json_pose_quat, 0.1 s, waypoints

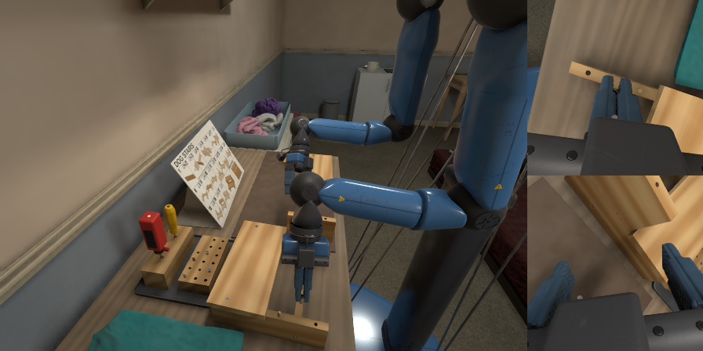R 353 -37 176, -5 64 -77, 48 69 55, 94. L 312 329 171, -4 42 -90, 99 11 0, 6. Base. Camera 325 693 681, 16 -84 -52, -98 -19 0
{"right": {"position": [0.353, -0.037, 0.176], "rotation": [0.108, -0.223, -0.913, -0.325], "gripper": 0.094}, "left": {"position": [0.312, 0.329, 0.171], "rotation": [0.162, -0.652, -0.726, -0.146], "gripper": 0.006}, "base": [0.000, 0.000, 0.000]}

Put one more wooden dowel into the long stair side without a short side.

{"left": {"position": [0.280, 0.335, 0.155], "rotation": [0.209, -0.570, -0.780, -0.150], "gripper": 0.000}}
